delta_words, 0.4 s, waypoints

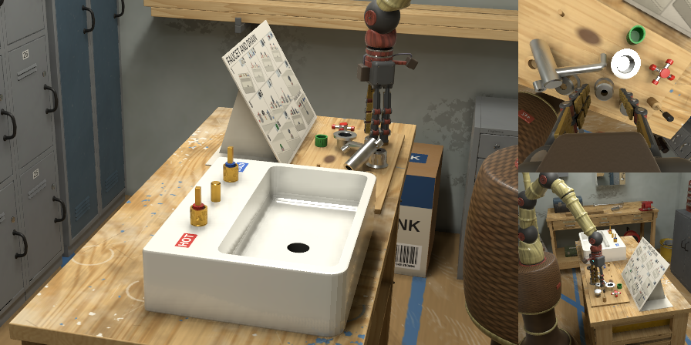R 288 677 1973, 0 100 0, -21 0 98, 62. Base. Camera 1606, 1 37 93, 100 -2 0

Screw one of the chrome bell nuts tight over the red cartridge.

R down 21 tipaway 0 B500500500
